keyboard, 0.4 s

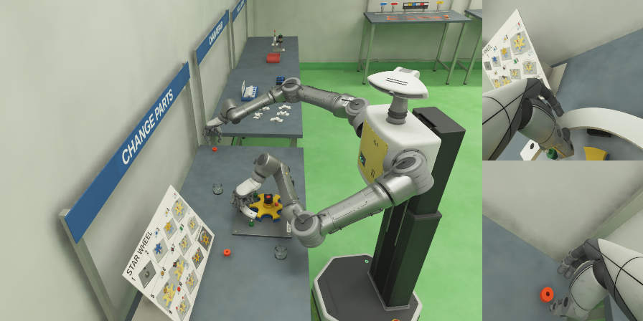R -206 997 1685, 0 100 -1, -98 0 19, 46, tips 13 20 134, 25 82 135, 7 82 135, -11 43 71. L -40 999 1113, -4 100 -3, 90 5 44, 11, tips 17 -33 122, 19 -71 123, 7 -49 67, -11 -46 60. Base. Camera 1070, -3 56 83, 100 5 0

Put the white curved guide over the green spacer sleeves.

L> d2 f14 s1 i2 e2 l1 x11
